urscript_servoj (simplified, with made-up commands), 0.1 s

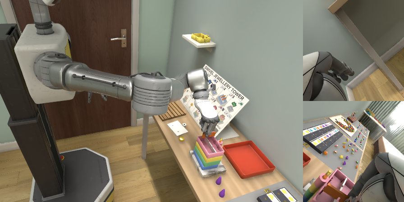R joints 82 70 -93 105 68 -106 139, 628 -464 971, -7 -13 -99, 2 -99 13, 0, tips 17 44 134, 18 57 136, 7 48 68, -11 46 60. L joints -50 11 -12 134 0 -40 0, 246 310 668, 13 5 -99, -99 5 -13, 104, tips 9 10 133, 25 -112 135, 7 -113 135, -11 -113 131. Torso joints 693. Base. Camera 182 -943 1550, 30 76 -58, 94 -33 6
right: servoj([1.4374, 1.2171, -1.6164, 1.8300, 1.1926, -1.8556, 2.4310])
right: rq_move(255)
right: set_thumb([0.017, 0.044, 0.134])
right: set_index([0.018, 0.057, 0.136])
right: set_middle([0.007, 0.048, 0.068])
right: set_ring([-0.011, 0.046, 0.060])
left: servoj([-0.8712, 0.1858, -0.2081, 2.3385, 0.0086, -0.6946, 0.0053])
left: rq_move(0)
left: set_thumb([0.009, 0.010, 0.133])
left: set_index([0.025, -0.112, 0.135])
left: set_middle([0.007, -0.113, 0.135])
left: set_ring([-0.011, -0.113, 0.131])
set_torso([0.693])
set_base([0.000, 0.000, 0.0000])

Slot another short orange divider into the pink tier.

right: servoj([1.4413, 1.2126, -1.6253, 1.7924, 1.2169, -1.8666, 2.4426])
right: set_thumb([0.021, 0.084, 0.111])
right: set_index([0.028, 0.013, 0.106])
set_base([0.000, 0.000, 0.0003])
